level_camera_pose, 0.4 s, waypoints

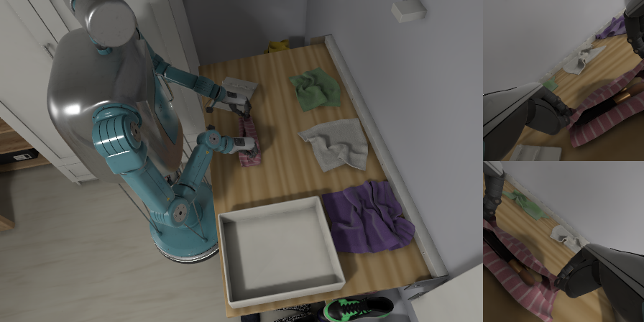R -78 1078 728, 17 98 11, 97 -18 13, 0, tips 17 42 123, 17 54 124, 3 44 124. L -104 1077 927, 19 98 -7, -97 18 -13, 0, tips 13 -47 121, 23 -53 125, 4 -54 125. Base. Camera 1915, -9 84 54, 99 11 0
R480770432517598511597482513000t500500500i500500500m500500500 L474769482519598493403518487000t500500500i500500500m500500500 B500500500

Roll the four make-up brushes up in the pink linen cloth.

R477770432518598511597481513000t503526487i503482492m502492495 L470770481520598494403519487000t506477488i497520491m501511494 B500499500
